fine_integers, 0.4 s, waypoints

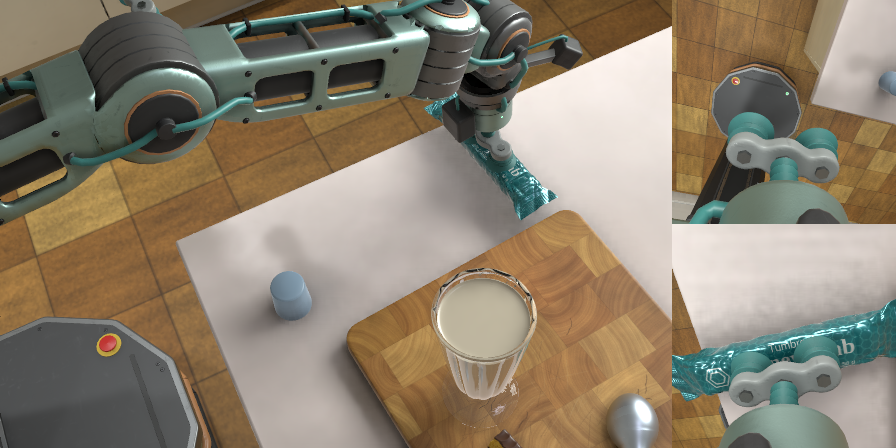R 751 -222 941, 5 1 -100, 11 -99 0, 0. L 456 -60 1164, 0 0 -100, 0 -100 0, 40. Camera 427 -758 1777, 13 53 -84, 91 -41 -11
75111,-22231,94149,-31319,-1705,-812,0,45590,-5962,116362,-31410,0,21,4000

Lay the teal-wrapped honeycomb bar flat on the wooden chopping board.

74601,-22146,98745,-31322,-1714,-776,0,45486,-5912,116421,-31415,0,2,4000
